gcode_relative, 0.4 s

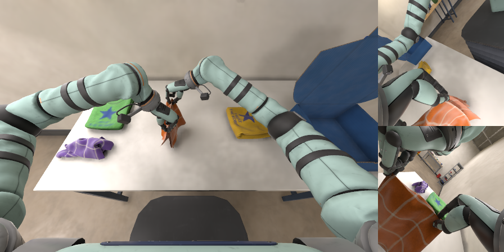R 516 73 191, 1 28 -96, 4 96 28, 0, tips 12 32 104, 14 44 105, 6 38 53. L 380 74 192, 0 14 -99, 3 99 14, 0, tips 12 -32 105, 15 -41 105, 6 -38 52. Base. Head 0 48. Camera 134 1 564, 57 0 -82, 0 -100 0

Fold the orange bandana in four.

T1 G91 G1 X0.8 Y17.0 Z-0.7 A6.2 B-0.1 C0.1 S0.6
T2 G91 G1 X-0.1 Y17.4 Z-0.7 A3.2 B-0.1 C0.0 S0.0
